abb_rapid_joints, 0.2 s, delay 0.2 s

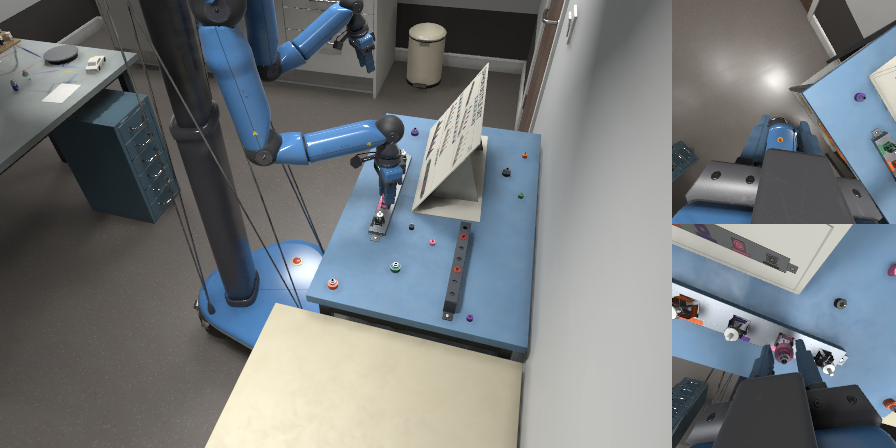R joints -10 0 98 0 -98 -8, 431 -152 106, 0 0 -100, 32 -95 0, 33. L joints 29 -8 127 0 -105 0, 377 378 229, 22 12 -97, 48 -88 0, 40. Torso joints 823. Base. Camera 370 -1219 1067, -6 70 -71, 100 4 -4
T_ROB_R: MoveAbsJ [-10.3,0.1,97.6,0.0,-97.6,-8.1], vmax, fine, tool0;
T_ROB_R: g_MoveTo 32.9;
T_ROB_L: MoveAbsJ [28.7,-7.7,126.9,0.1,-104.9,-0.2], vmax, fine, tool0;
T_ROB_L: g_MoveTo 40.5;
Set_torso [822.7];
Set_base [0.0,0.0,0.0];

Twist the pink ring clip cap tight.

T_ROB_R: MoveAbsJ [-10.3,0.1,97.6,0.0,-97.7,-59.5], vmax, fine, tool0;
Set_base [0.1,0.1,0.0];
